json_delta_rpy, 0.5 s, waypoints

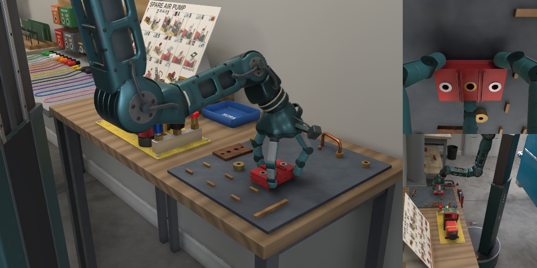R 384 210 26, 0 0 -100, -99 -16 0, 71, tips 0 -43 153, 37 21 153, -39 22 153. Base. Camera 253 -648 468, -3 93 -38, 100 2 -3

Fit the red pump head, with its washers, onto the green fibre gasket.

{"arm": {"position": {"x": -2.1, "y": 1.9, "z": 27.0}, "rotation": {"roll": 0.1, "pitch": 0.0, "yaw": 0.0}, "grip": 0.38, "thumb": {"thumb_x": 0.0, "thumb_y": 1.9, "thumb_z": -0.2}, "index": {"index_x": -2.7, "index_y": -1.8, "index_z": -0.4}, "middle": {"middle_x": 11.4, "middle_y": -6.7, "middle_z": -2.1}}}
